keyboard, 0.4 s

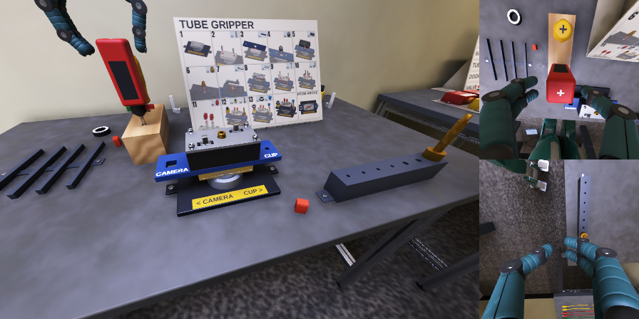R 330 -42 137, 1 100 -1, -24 1 97, 17, tips 0 -18 146, 12 16 146, -12 16 146. L -215 12 337, 0 100 0, 95 0 31, 66, tips 0 42 145, 12 -41 147, -12 -41 147. Base. Head 0 38. Camera 232, 0 61 79, 100 0 0

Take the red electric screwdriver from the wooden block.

L> a1 f58
